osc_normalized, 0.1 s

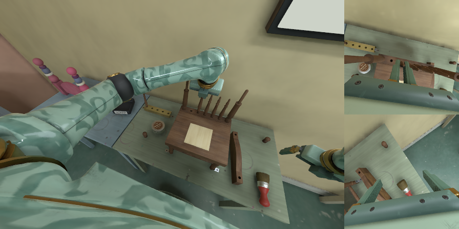R 428 -386 192, 32 -12 -94, -37 -93 -1, 110. L 547 36 296, 42 0 -91, -1 -100 -1, 11. Base. Head 21 52. Camera 136 27 648, 58 22 -79, 36 -93 0

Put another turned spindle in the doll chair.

[0.000, 0.000, 0.000, 0.000, 0.000, 0.000, -1.00, 0.000, 0.000, -0.015, 0.000, 0.000, 0.000, 1.00, 0.000, 0.000, 0.000, 0.000, 0.000]
